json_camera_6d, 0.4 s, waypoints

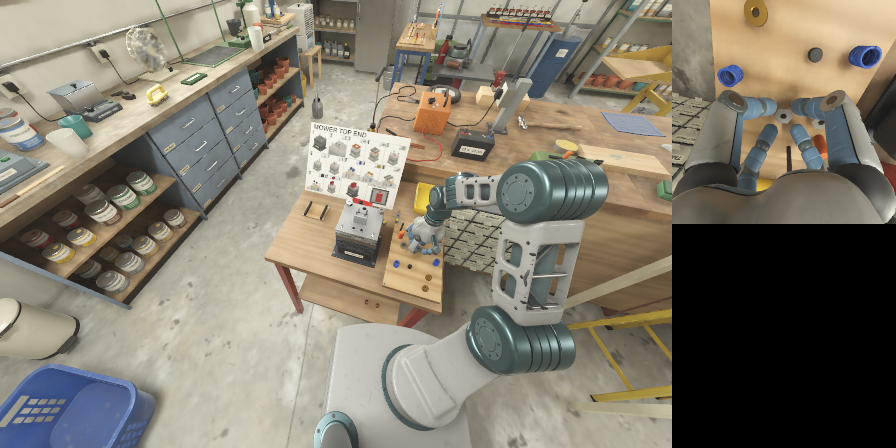R 310 83 840, 0 60 80, -64 -61 47, 32, tips 0 -26 157, 25 0 157, 0 25 156, -25 0 156. Base. Camera 748, 0 -60 -80
{"arm": {"position": [0.310, 0.083, 0.840], "rotation": [-0.771, 0.509, -0.383, -0.637, -0.612, 0.468], "gripper": 0.032, "thumb": [0.000, -0.026, 0.157], "index": [0.025, 0.000, 0.157], "middle": [0.000, 0.025, 0.156], "ring": [-0.025, 0.000, 0.156]}, "base": [0.000, 0.000, 0.000]}

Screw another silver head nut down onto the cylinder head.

{"arm": {"position": [0.311, 0.089, 0.846], "rotation": [-0.771, 0.510, -0.382, -0.637, -0.613, 0.467], "gripper": 0.032, "thumb": [0.000, -0.026, 0.158], "index": [0.025, 0.000, 0.158], "middle": [0.000, 0.026, 0.158], "ring": [-0.025, 0.000, 0.158]}, "base": [0.000, 0.000, 0.000]}
